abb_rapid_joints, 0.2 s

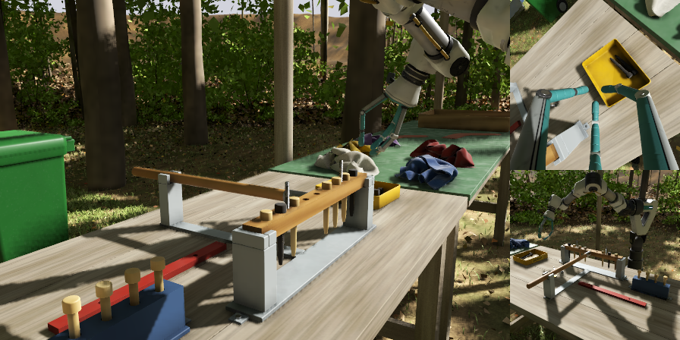R joints 141 49 73 112 100 71 -142, -15 -840 169, 28 -42 -86, -78 42 -46, 30, tips 0 -22 199, 19 10 199, -18 11 200. Torso joints 315. Base. Camera 636 206 369, -29 -93 -21, -95 30 -1
MoveAbsJ [141.2,49.2,72.9,111.6,100.0,71.2,-141.6], vmax, fine, tool0;
g_MoveTo 30.1;
Set_thumb [0.0,-21.7,199.2];
Set_index [18.6,10.4,199.4];
Set_middle [-18.1,11.3,200.1];
Set_torso [315.3];
Set_base [0.0,0.0,0.0];

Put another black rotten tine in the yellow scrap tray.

MoveAbsJ [135.2,37.0,77.0,121.7,94.8,69.3,-145.5], vmax, fine, tool0;
Set_thumb [0.0,-21.4,199.2];
Set_index [18.4,10.3,199.4];
Set_middle [-18.6,11.6,200.0];
Set_base [0.0,-0.1,0.0];
